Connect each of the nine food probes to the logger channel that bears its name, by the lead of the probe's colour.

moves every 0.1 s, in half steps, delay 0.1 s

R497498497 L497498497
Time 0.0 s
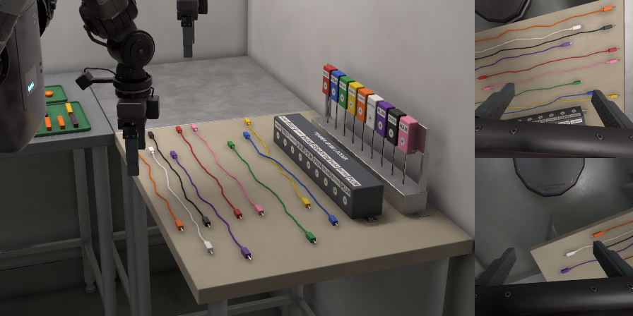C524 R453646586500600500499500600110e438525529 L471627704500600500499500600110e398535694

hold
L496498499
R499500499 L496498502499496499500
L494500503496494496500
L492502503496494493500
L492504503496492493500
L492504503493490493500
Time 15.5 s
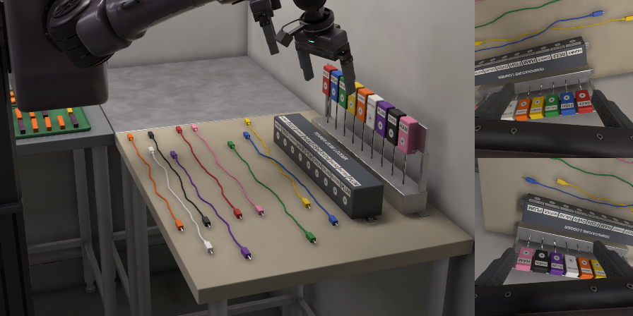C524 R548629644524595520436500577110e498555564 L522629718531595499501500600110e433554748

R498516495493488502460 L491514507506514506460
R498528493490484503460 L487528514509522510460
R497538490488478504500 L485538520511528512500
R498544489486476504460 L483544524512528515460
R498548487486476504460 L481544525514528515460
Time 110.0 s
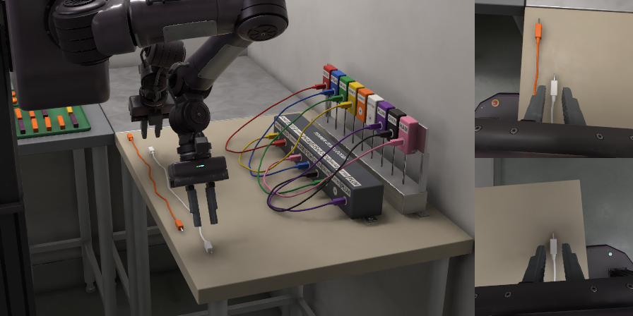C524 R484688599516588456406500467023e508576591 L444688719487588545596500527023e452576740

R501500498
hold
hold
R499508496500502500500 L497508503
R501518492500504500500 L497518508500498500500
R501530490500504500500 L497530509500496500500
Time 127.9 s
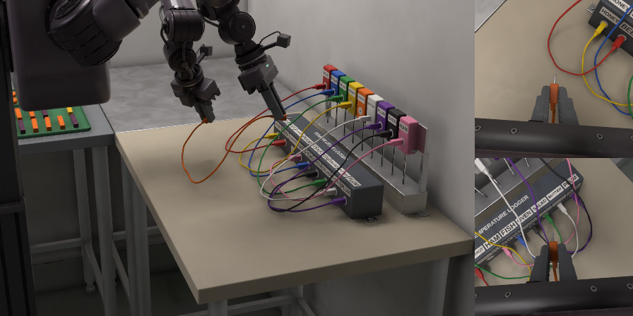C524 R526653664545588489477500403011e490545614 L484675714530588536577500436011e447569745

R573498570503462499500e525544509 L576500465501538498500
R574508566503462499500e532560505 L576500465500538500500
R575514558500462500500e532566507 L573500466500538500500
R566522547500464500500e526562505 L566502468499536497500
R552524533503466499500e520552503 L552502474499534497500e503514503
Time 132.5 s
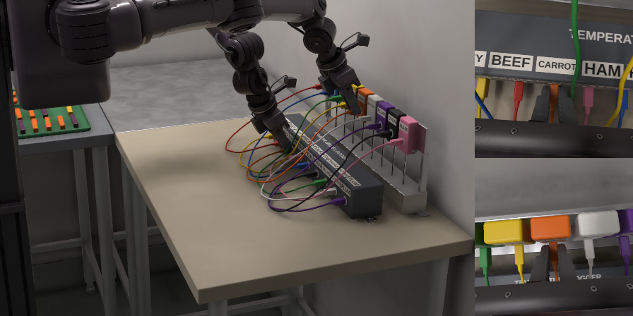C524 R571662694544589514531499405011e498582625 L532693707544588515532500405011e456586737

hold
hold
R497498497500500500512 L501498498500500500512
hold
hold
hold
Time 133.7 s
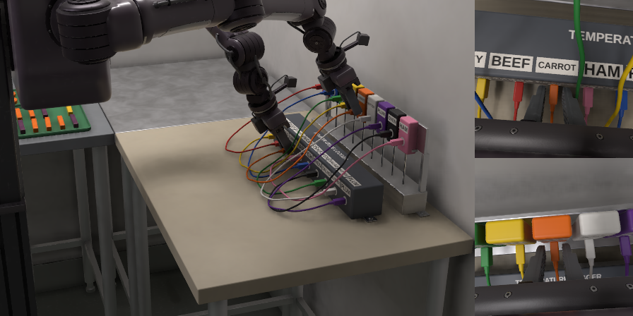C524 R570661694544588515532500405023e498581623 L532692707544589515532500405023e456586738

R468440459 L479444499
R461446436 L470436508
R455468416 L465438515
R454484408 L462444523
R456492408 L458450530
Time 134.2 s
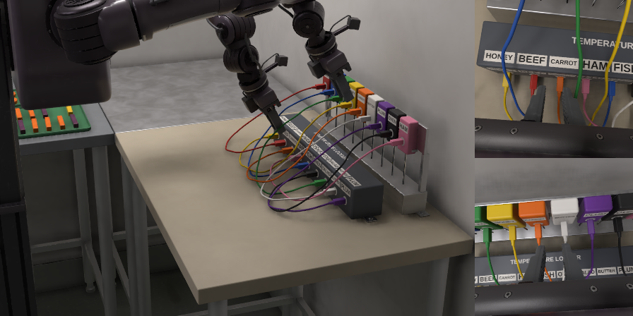C524 R562649681545588515532500405023e505569603 L525678709544588515532500405023e449577744

R456494408 L455454533e452470534
R454496408 L450456533e451472531
R456494408 L448456533
R457496406499500502540e486490414 L448458533500500500540
R457496406499500502540 L449458531500500500540
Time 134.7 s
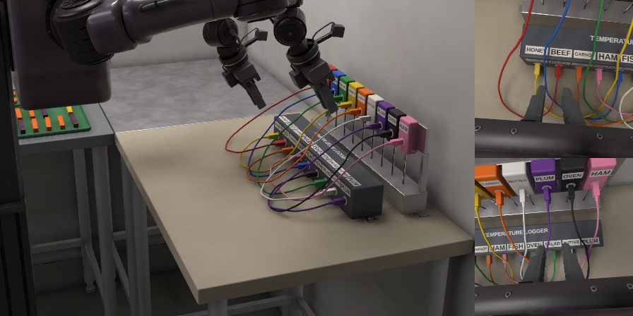C524 R550647656545588516532500405023e505566575 L513665718545588515532500405023e434569755

R454494408500500500540 L449458531500500500540
R456494408498502499540 L447460530500500500540
R457494411497502501540 L446460532502500501540
R456496413499500502540 L448460533502500501540
R458496413500500500540 L450460529500500500540
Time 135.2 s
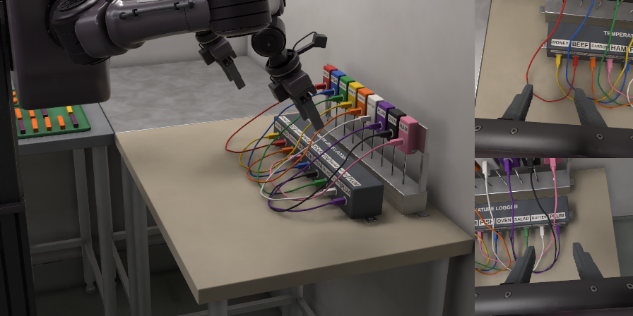C524 R539646633545588515532500405053e497566550 L500655726545588515532500405058e414567763

R463496424500500500538 L455466525499500502540
R471496439 L464472519499500502532
R479498459 L476480515
R488498475 L486488510
R494498487 L494496506
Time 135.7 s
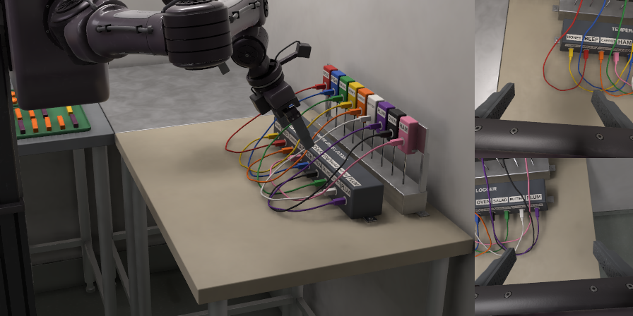C524 R529645612545588515532500405110e483572531 L488645733545588514531500405110e398570765

hold
L498498499
hold
hold
hold
hold
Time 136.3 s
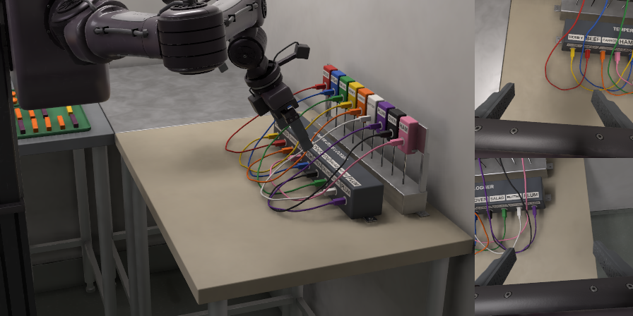C524 R528645611544588515532500405110e482573529 L487645734544588515531500405110e397571766

L497500501
hold
R497498501
hold
R498498499 L498498499
hold
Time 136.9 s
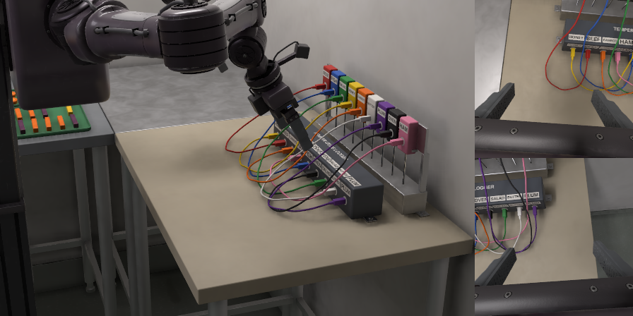C524 R528645611544588515532500405110e482573530 L487645734544588515531500405110e397571766

hold
hold
hold
hold
hold
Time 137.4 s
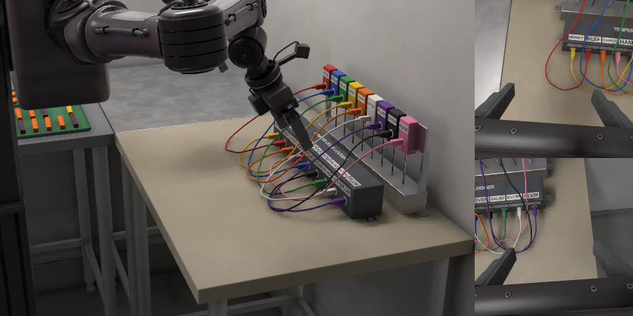C524 R529645611544588515532500405110e482573530 L487645734544588515532500405110e397571766

hold
hold
hold
hold
hold
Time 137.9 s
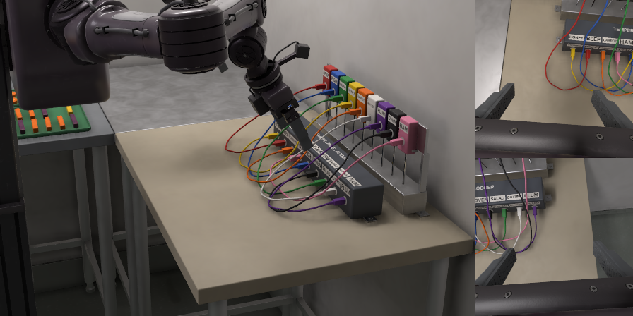C524 R529645611544588515532500405110e482573530 L487645734544588515532500405110e397571766

done
